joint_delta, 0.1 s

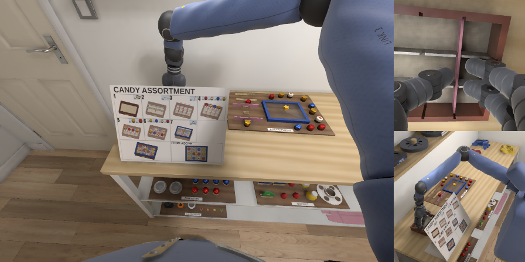R joints 108 4 -108 88 -67 19 80, 760 199 54, -1 11 -99, -10 99 11, 13, tips 0 -19 176, 15 17 178, -15 17 178. Torso joints 521. Base. Camera 135 7 555, 66 8 -75, 11 -99 0

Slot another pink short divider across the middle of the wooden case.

R503500502499498503499501t500499500i500500500m500500500 B500500500
